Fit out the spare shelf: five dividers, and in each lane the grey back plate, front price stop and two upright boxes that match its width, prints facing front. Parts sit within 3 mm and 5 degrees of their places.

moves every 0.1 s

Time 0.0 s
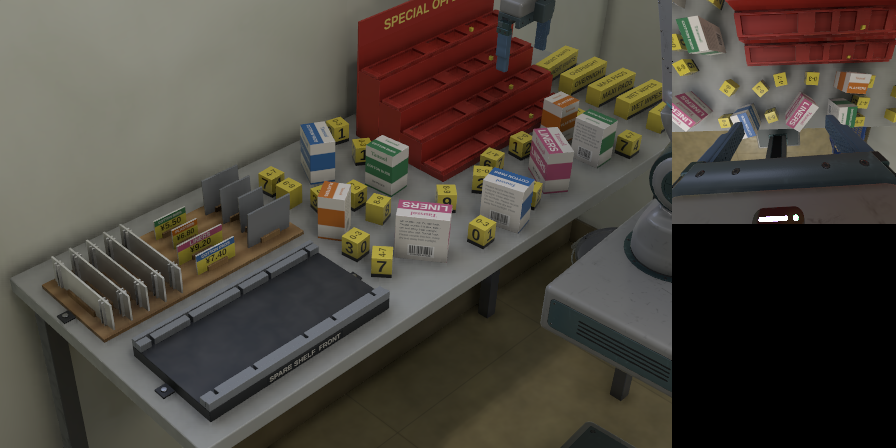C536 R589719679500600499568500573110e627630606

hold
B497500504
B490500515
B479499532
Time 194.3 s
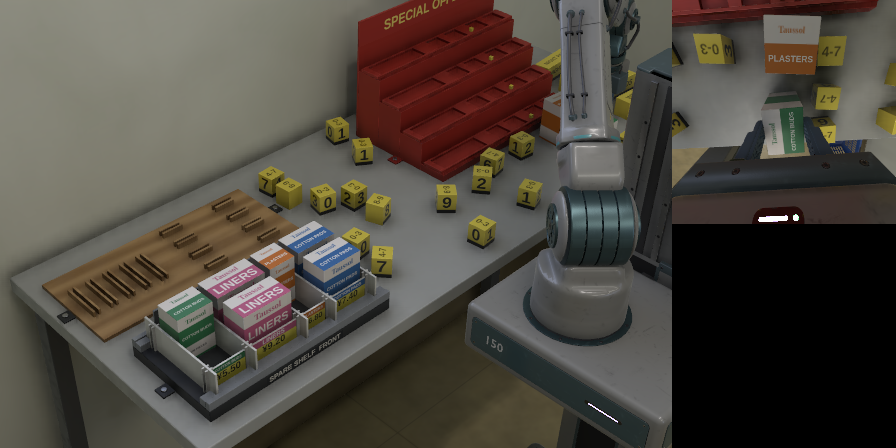C536 R633765698499600500571501571049e600663628

hold
hold
R500484500
R500468500
R499458499
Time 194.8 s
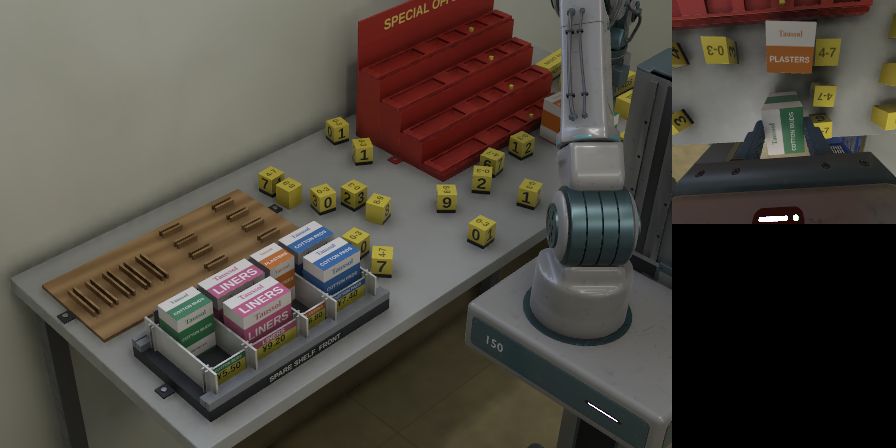C536 R633759698499600500571501571049e600661626

R497462496
R487469489500503500500
R477475479500506500500
R466480469500509500500
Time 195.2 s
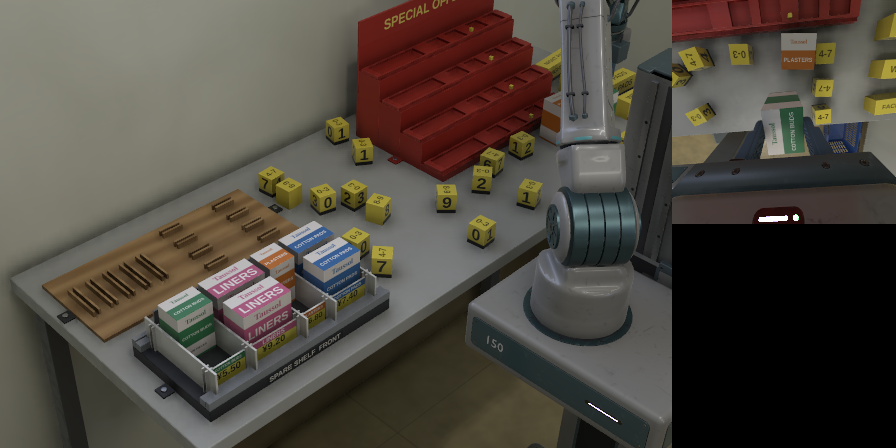C536 R628745693499600500573501568049e596653619

R461483464500510500500
R458486461499511500500
R457487461499511500500
R457489461500511500500
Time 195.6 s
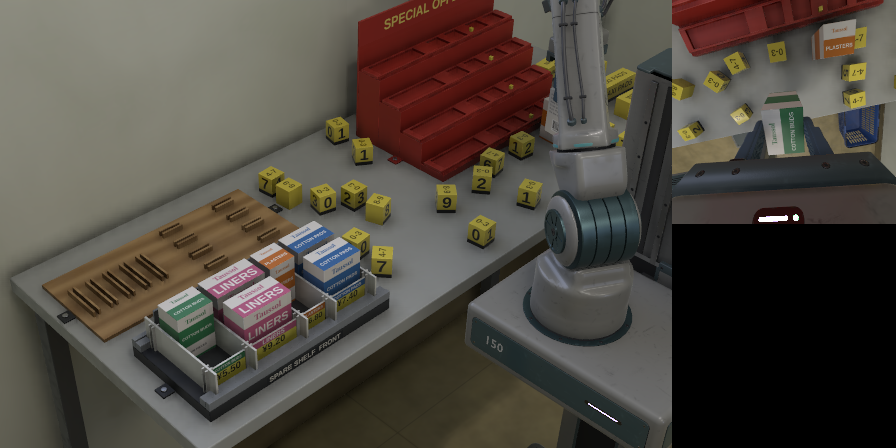C536 R612739678499600500583501556049e588641603

R457490461500511500500
R458491460499512500500
R457492460499511501500
R457492461500511501500
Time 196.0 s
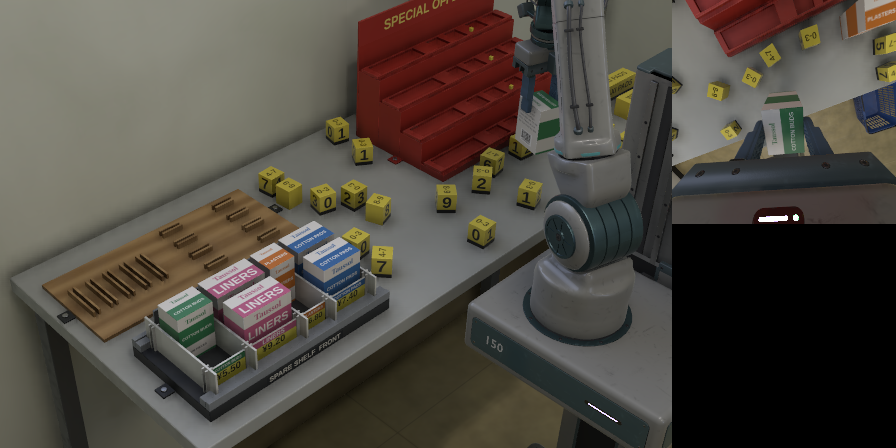C536 R594736662499600500591501542049e584634586

R457492461500511500500
R456493460499512500500
R456494460499512500500
R457494461500511501500
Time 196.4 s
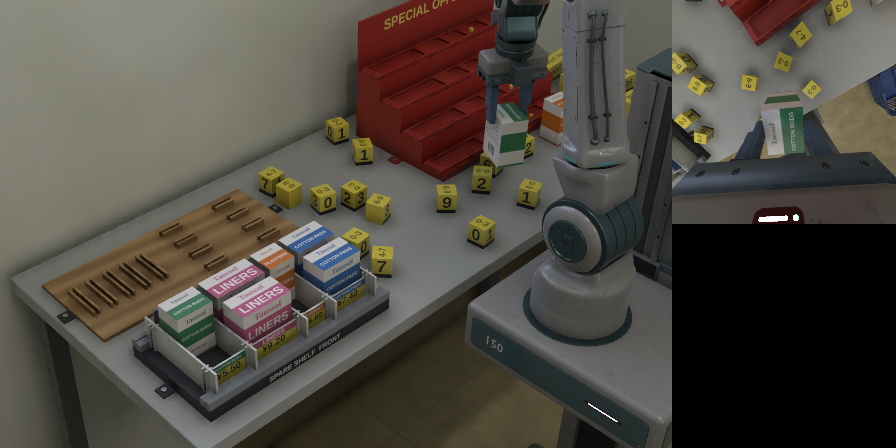C536 R577733646500600500596500527049e587629571

R457494461500511501500
R456494460499512501500
R456495460499512500500
R456495460500511500500
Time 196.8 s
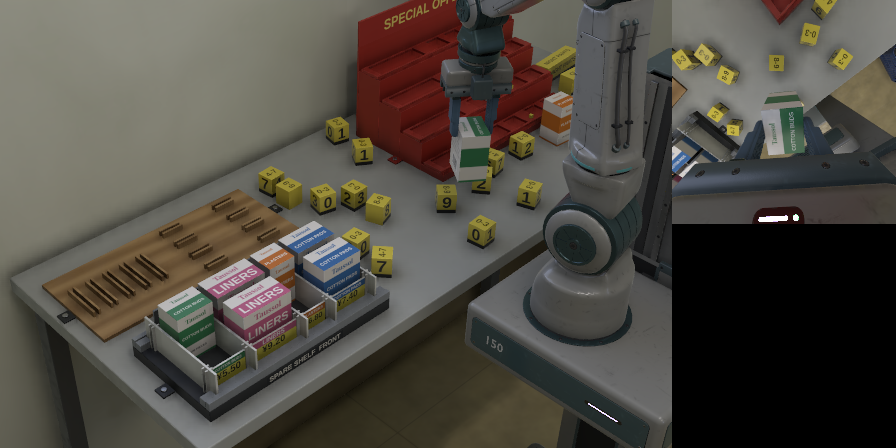C536 R560731630500600500599500512049e593627562

R457495460500511500500
R457495460500512501500
R456496460499512501500
R456497460499512501500
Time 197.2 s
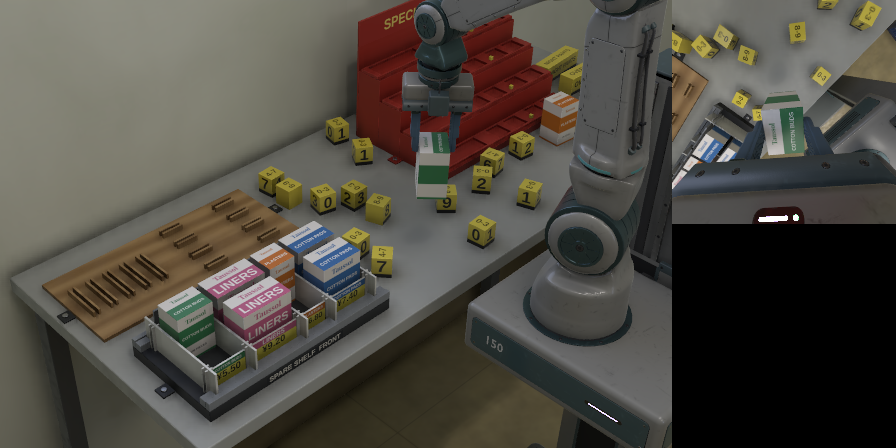C536 R542729614500600501600500496049e595627558

R456497461499512500500
R456497460500512500500
R456497460500511500500
R456497460499511501500
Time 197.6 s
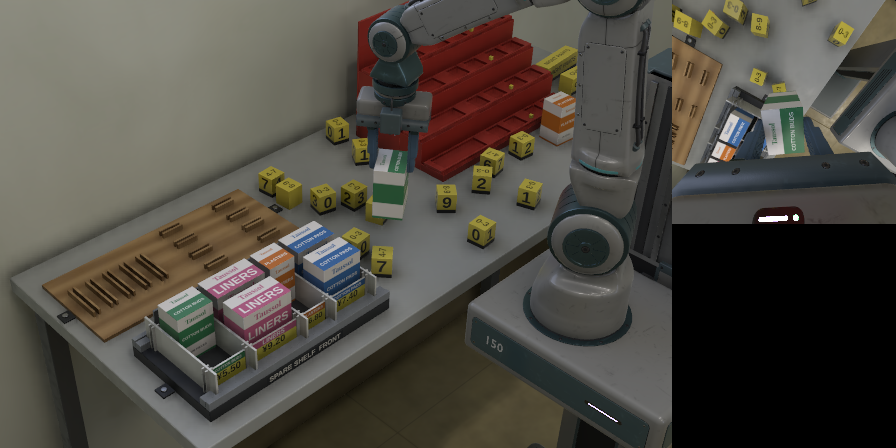C536 R525728597501600501598500480049e591627557

R457498460499511501500
R457498460500512500500
R456498460500512500500
R456499460500511501500e473505503
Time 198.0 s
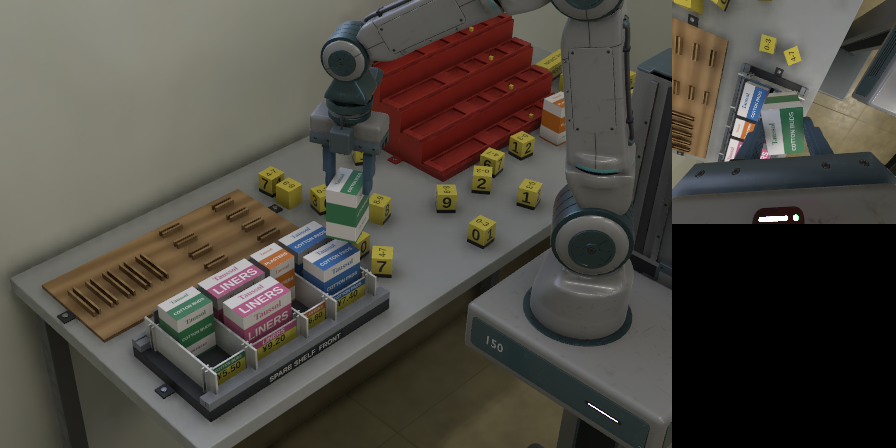C536 R507727581501600501593499464049e582628557

R457499460499511501500
R457499461499512501500
R456500460499512500500
R456501460500511500500
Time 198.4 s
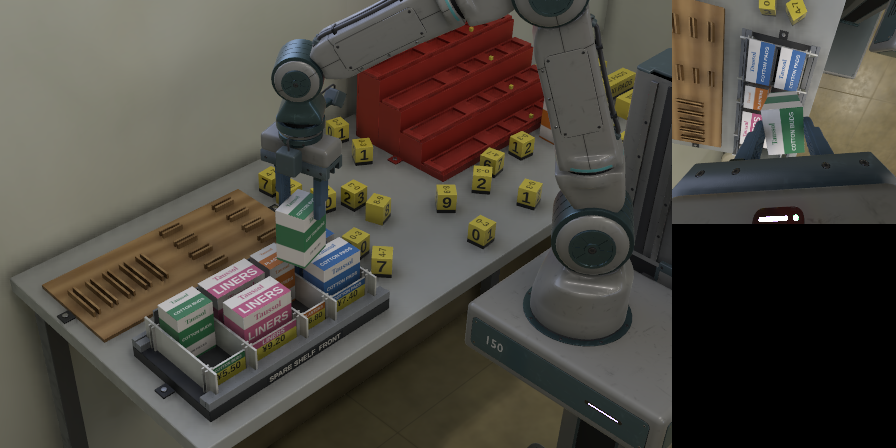C536 R490727565501600500586500450049e569631558

R457502461500511500500
R457503461500511501500
R457504460500511501500
R458506461500511500500
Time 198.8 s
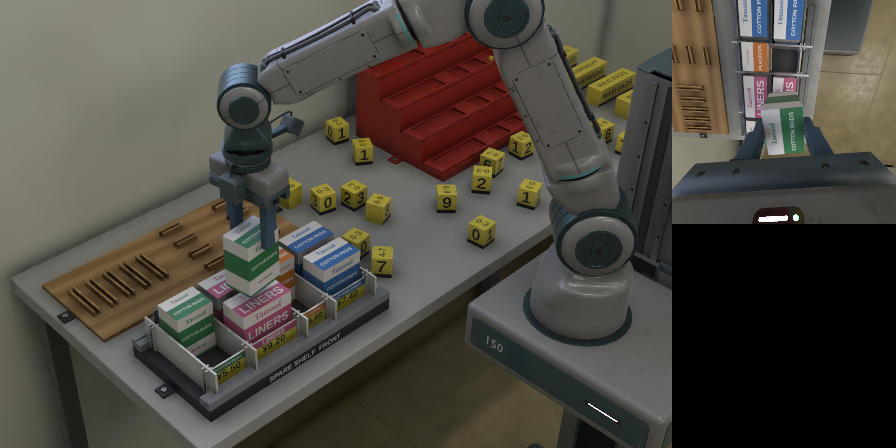C536 R472728549501600501578500437049e554637554

R462509464500511500500
R471513473500508500500
R481515483500505501500
R492510493
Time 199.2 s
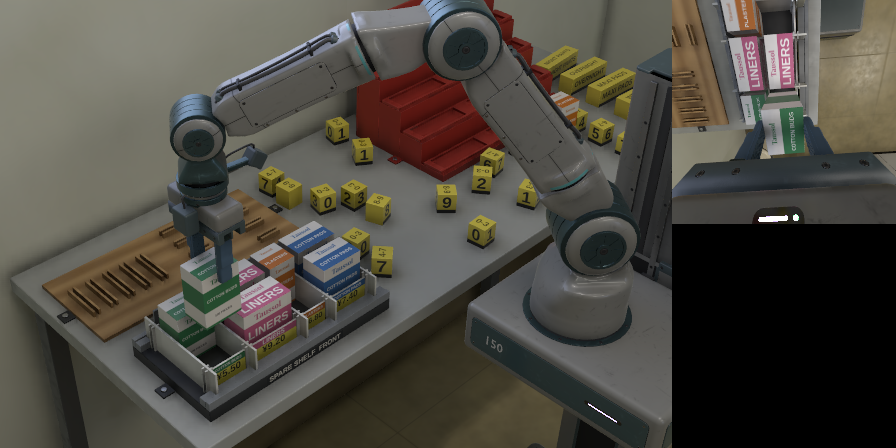C536 R460733537502600501570500428049e541645548

R498504498
hold
hold
hold
hold
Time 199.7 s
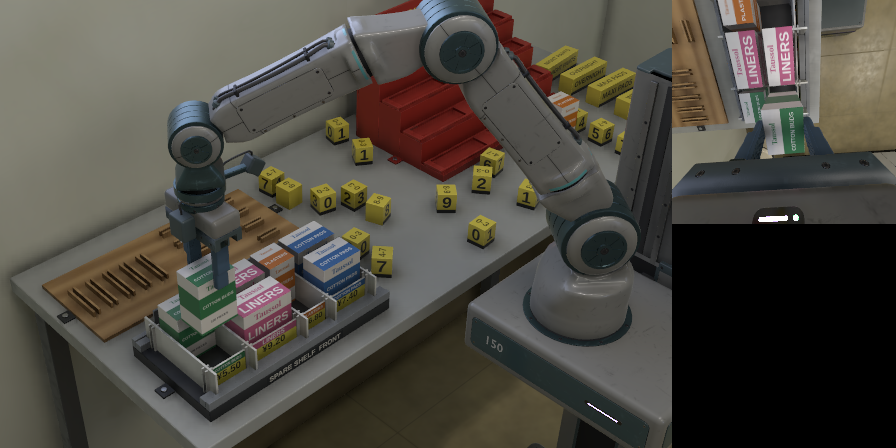C536 R459734537501600501569500428049e541645548

R500501501499500500500
R500504501
R500513501e496503505
R500523500
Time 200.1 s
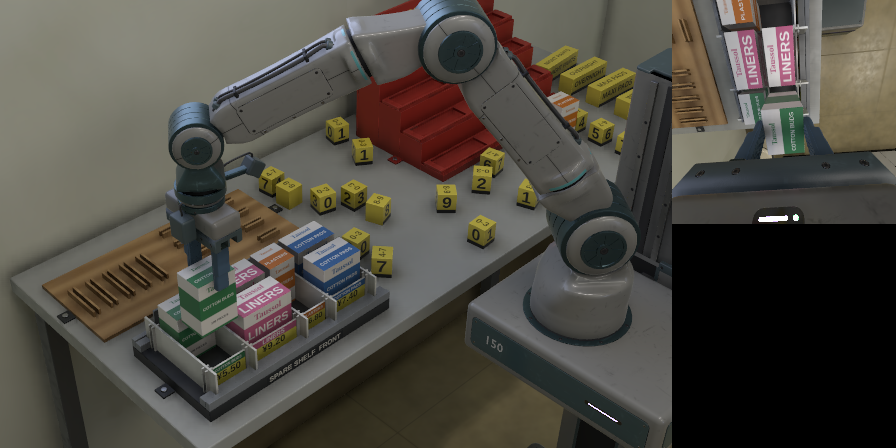C536 R459736537501600500569499428049e540646549

R499533500
R499538500
R500539500
R501536500
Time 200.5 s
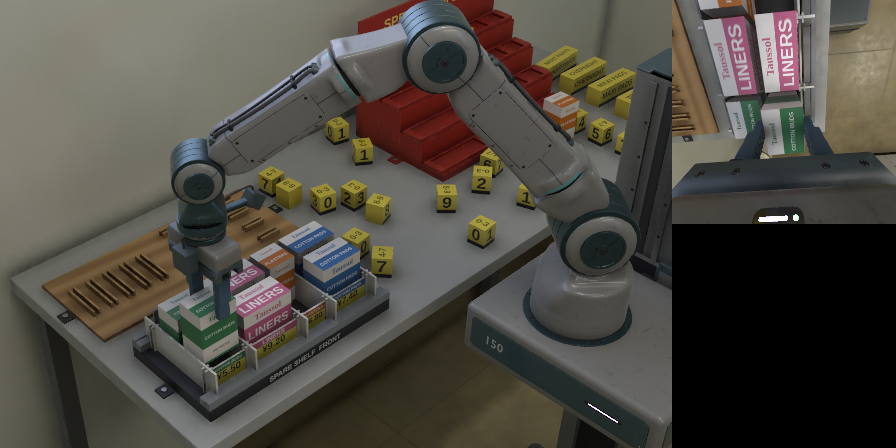C536 R459750537501600500569499428049e535650549

R500527500
R500518499
R500510500
R500506500
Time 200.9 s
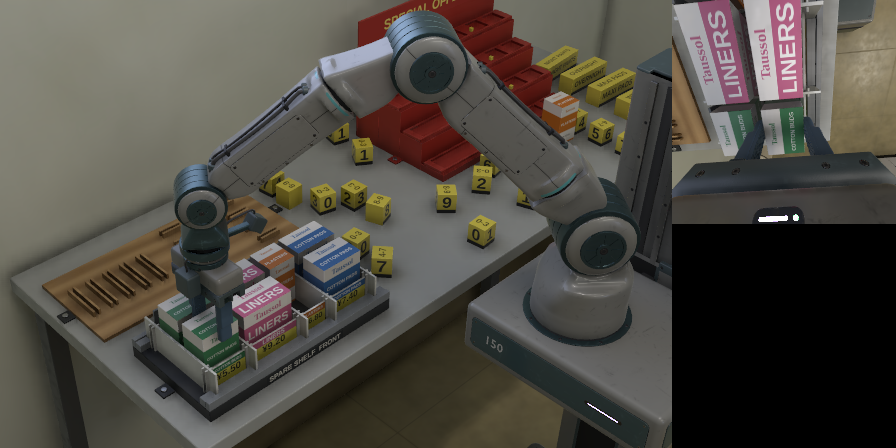C536 R459759537501600500569499428049e532653548

hold
R500501500
hold
hold
R500500500
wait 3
R500500500500500500503
hold
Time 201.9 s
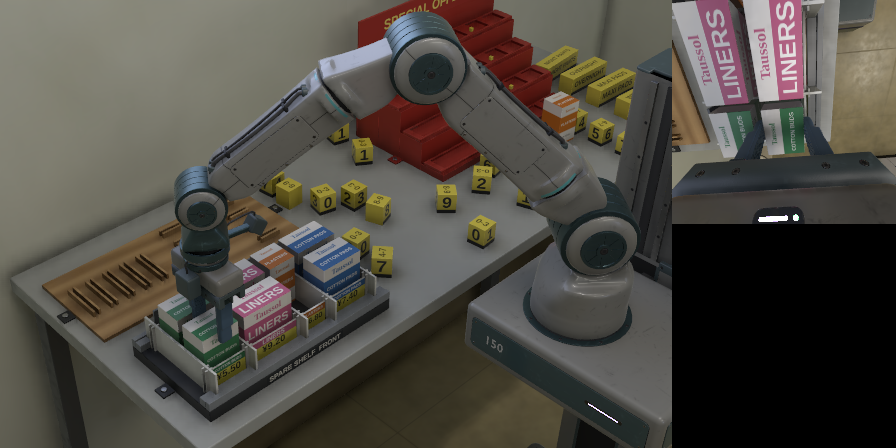C536 R459759537501600500569499428052e532653548

hold
hold
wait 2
R500488500
R501476502
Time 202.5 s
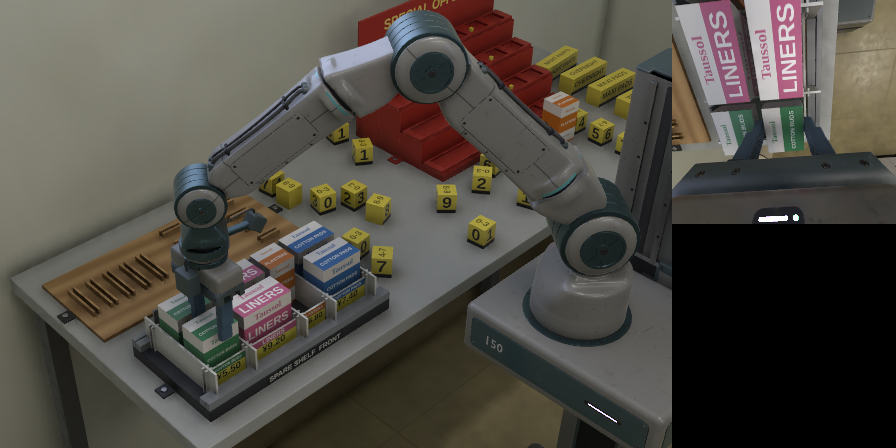C536 R459756537501600500569499428052e532652548

R507473508
R516480517
R526486529
R533488537500501500500
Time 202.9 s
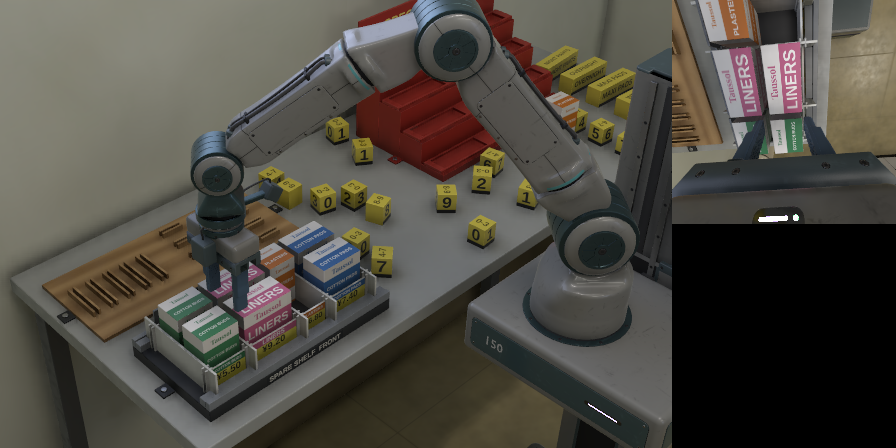C536 R466749545501600500569500428052e540646551

R537490542
R538492542
R538494543e530483517
R538495543500501500500
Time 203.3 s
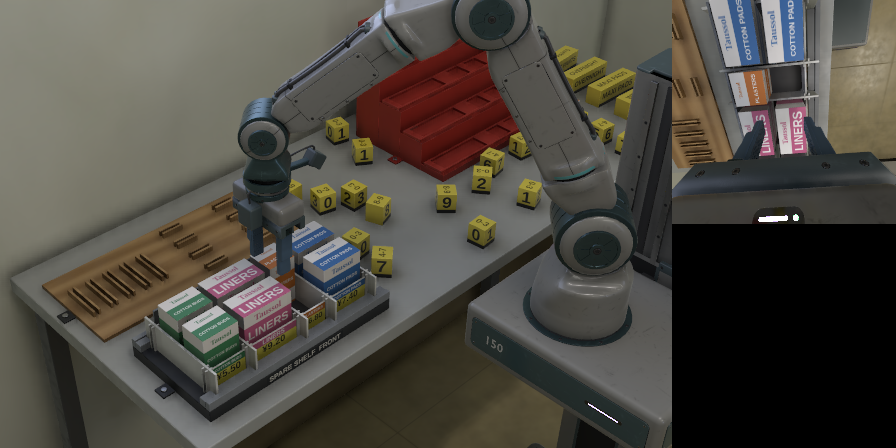C536 R482745562500600500569500427052e553638557

R539496543
R539497542500501500522
R539497543
R538498543
